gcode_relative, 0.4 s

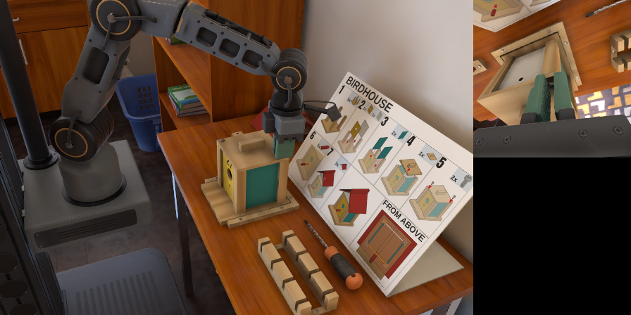R 476 -242 156, 0 1 -100, -22 -98 -1, 9. Base. Camera 81 -908 678, 32 75 -58, 92 -39 0

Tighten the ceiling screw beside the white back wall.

G91 G1 X-0.6 Y0.3 Z0.4 A0.0 B0.1 C-0.6 S24.4
